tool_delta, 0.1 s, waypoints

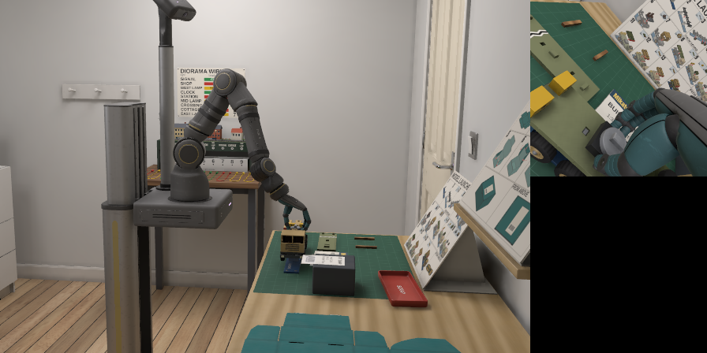R 104 480 1827, 0 100 0, 99 0 -10, 29, tips 13 17 104, 17 59 105, 4 59 105. Base. Camera 566, 0 17 99, 100 -1 0

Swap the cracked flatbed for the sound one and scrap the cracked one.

R500500508500500500486t501511498i500492498m500496499 B500500500
